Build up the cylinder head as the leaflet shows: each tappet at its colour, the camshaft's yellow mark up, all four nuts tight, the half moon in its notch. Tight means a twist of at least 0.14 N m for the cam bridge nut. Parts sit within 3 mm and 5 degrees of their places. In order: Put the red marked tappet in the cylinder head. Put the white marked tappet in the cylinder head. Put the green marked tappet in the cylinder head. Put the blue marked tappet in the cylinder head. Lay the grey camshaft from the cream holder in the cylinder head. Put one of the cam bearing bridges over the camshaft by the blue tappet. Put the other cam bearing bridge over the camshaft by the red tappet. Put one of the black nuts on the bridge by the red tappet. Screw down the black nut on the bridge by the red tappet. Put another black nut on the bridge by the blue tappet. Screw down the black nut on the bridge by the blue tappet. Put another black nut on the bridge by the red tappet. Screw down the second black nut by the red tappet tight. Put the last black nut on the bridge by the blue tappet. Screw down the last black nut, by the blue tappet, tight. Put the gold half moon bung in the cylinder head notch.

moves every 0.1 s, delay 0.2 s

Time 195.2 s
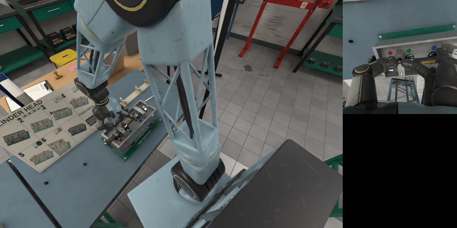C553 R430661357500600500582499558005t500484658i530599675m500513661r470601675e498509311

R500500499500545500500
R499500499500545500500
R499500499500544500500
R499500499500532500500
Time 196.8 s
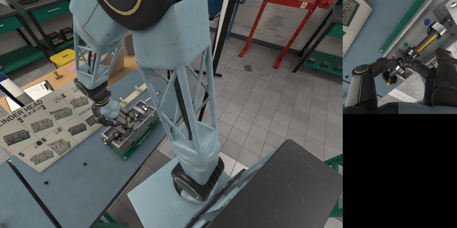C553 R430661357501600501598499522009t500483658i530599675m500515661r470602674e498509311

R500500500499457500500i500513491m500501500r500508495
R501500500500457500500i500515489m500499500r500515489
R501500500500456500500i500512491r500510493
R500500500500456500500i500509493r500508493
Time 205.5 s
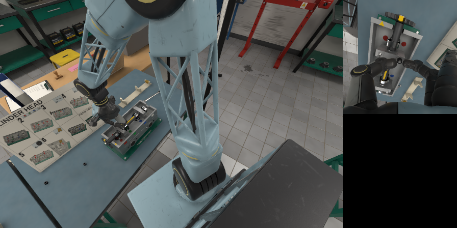C553 R430661357501600500403500525012t500481658i530620662m500516660r470624657e502509318

R500500501500455500500i500503497
R501500500500459500500i500503497
R500500500499475500500
R500500500500491500500i500505496
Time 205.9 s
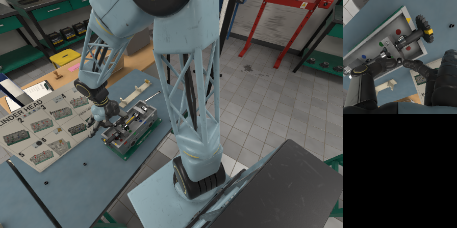C553 R430661357500600501412501453012t500481658i530617664m500516660r470624657e505510322

Ri500506495
Ri500505496
Rt500502500i500507494m500498500
R500500500500501500500t500505500m500495500
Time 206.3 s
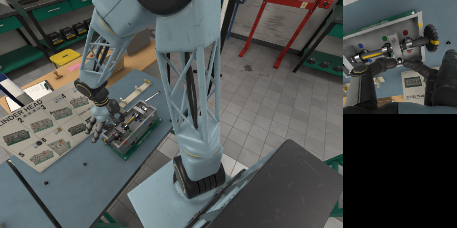C553 R430661357500600501420501440012t500481658i530618663m500516660r470624657e505510322

R500500500500502500500m500495500
Rt500505500m500495500
R500500500500506500500t500500499m500499499
R500500500500522500500t500505496i500498502m500490494r500497503
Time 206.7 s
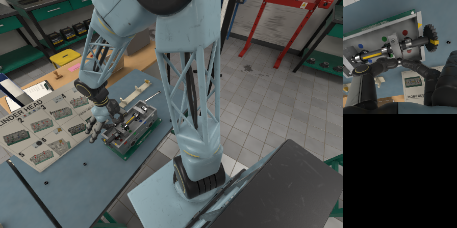C553 R430661357500600501419501441006t500484658i530624657m500513660r470624657e505510322

R500501500500538500500t500510493i500494505m500481488r500493506
R500500500500545500500t500514491i500491508m500476484r500493506
R500500500500547500500i500492507r500492506
R500500500500546500500t500515490i500492506m500475483r500492506
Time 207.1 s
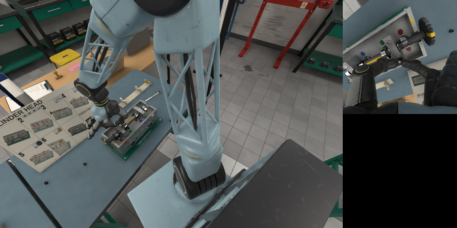C553 R430661357500600501403501475005t500484658i530621661m500513660r470620661e503509320

R501500500500545500500i500492506r500492506
R501500500500544500500r500492505
R500500500500544500500i500498501r500492505
R500500500500544500500r500492505
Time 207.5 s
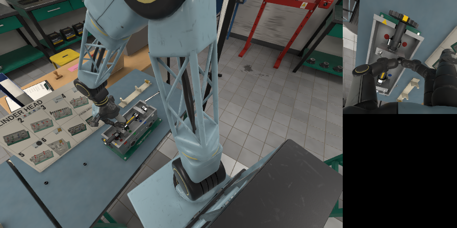C553 R430661357501600500409501541005t500484658i530609670m500513661r470611668e501509317

R500500500500545500500r500492505
R500500499501545500500i500497502
R500500499501544500500i500495503
R500500499500544500500
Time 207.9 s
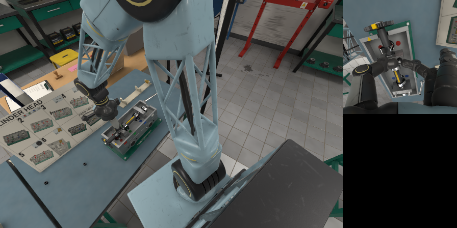C553 R430661357501600500452501588005t500484658i530608670m500513661r470601674e500509315

R500500499500544500500
R500500499500544500500
R500500499500544500500
R500500499500545500500
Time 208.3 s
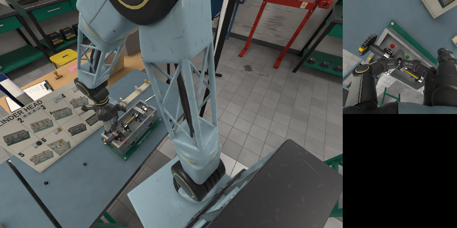C553 R430661357501600500514500599005t500485658i530603673m500513661r470599675e498509313

R500500499500545500500i500498501
R499500499500544500500
R499500499500544500500
R499500499500533500500
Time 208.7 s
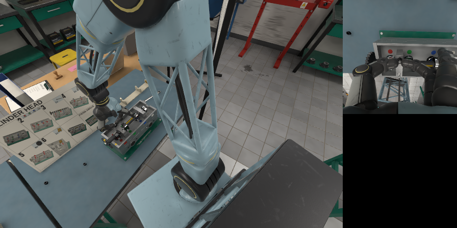C553 R430661357500600500571500570005t500485658i530602674m500513661r470599675e497509311

R499500499500516500500
hold
hold
R500500500500500500500
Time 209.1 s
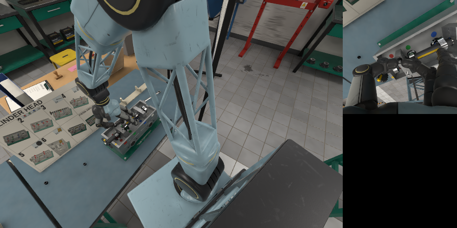C553 R430661357500600500592500538005t500485658i530601674m500513661r470599675e497509310

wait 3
Rt500512493i500499500m500479487
Rt500505498m500491496
Rt500499500i500501500m500500501
Rm500501500
Rt500498500
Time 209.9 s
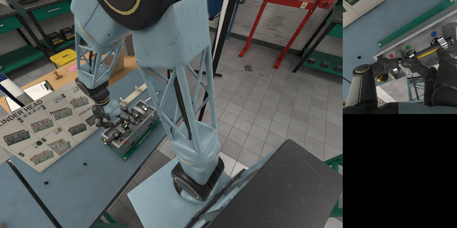C553 R430661357500600500592500539005t500485658i530600674m500513661r470599675e497509310

Rt500498500i500499500m500502500
Rt500497500m500504500
Rt500494500i500507496m500507500r500507496
Ri500514491m500506499r500514491
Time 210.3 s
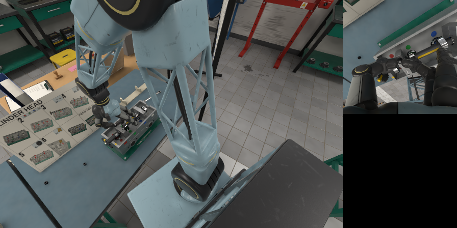C553 R430661357500600500592500538009t500483659i530601674m500515661r470599675e497509310

Ri500513491r500519487
Rt500498499
Ri500507495r500512491
R500498500i500515488r500507494
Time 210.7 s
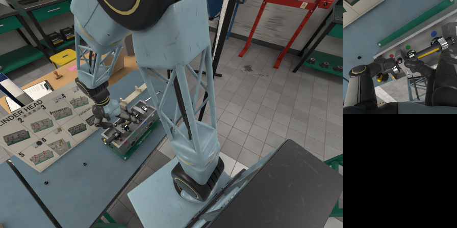C553 R430661357500600500592500538020t500478658i530611668m500521660r470617664e497509310

R502489501500499500500r500505496
R506478502i500508493
R522476509501496500500m500499500r500504496
R539483517500494500500i500502498r500502498
